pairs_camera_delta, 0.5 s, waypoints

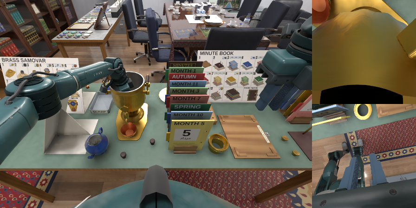R 259 1 326, 0 71 70, 100 -1 1, 22. L -134 -22 724, 18 64 75, -38 -65 65, 56. Base. Head 0 45. Camera 610, 0 -71 -70

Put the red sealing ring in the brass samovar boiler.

R: position x=+0 y=-1 z=+1 rotation rx=-0.1 ry=+0.3 rz=+0.2 | L: position x=+0 y=+10 z=+10 rotation rx=-0.4 ry=-0.3 rz=+0.5 grip=-10 | base forward=+0 left=+0 turn_left=+0.0
